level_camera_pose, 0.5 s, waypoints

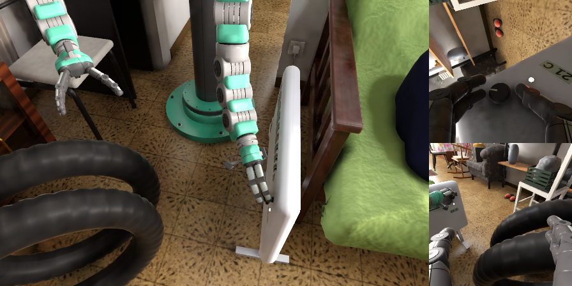R -329 498 566, 48 38 -79, -83 -11 -55, 126, tips 0 -75 146, 12 74 147, -12 74 147. L 135 690 380, 27 38 -89, 30 84 45, 41, tips 0 30 146, 12 -28 146, -12 -28 147. Camera 1220, 0 77 64, 100 0 0
R418625392548538421417489445126t500500500i500500500m500500500 L534673345527538411530584545041t500500500i500500500m500500500

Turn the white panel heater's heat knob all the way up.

L534672345526527407527590534024t500491499i500509500m500507500
